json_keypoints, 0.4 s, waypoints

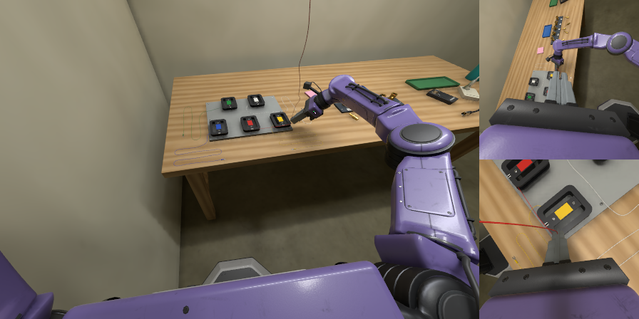R 691 -334 58, 25 53 -81, 90 -43 0, 0. L 456 -137 533, 38 -67 -63, -89 -9 -44, 3. Camera 124 -10 537, 61 -8 -79, -12 -99 0
{"right": {"points": [660.6, -397.3, 155.4, 681.5, -329.8, 57.9, 699.5, -338.5, 57.8]}, "left": {"points": [410.7, -55.9, 609.2, 446.1, -137.8, 528.2, 466.7, -135.7, 538.3]}}

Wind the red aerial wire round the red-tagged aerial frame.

{"right": {"points": [692.4, -396.8, 134.9, 743.2, -318.9, 58.3, 758.8, -331.8, 58.3]}, "left": {"points": [404.2, -61.9, 577.2, 433.4, -139.8, 490.1, 452.0, -138.9, 498.0]}}
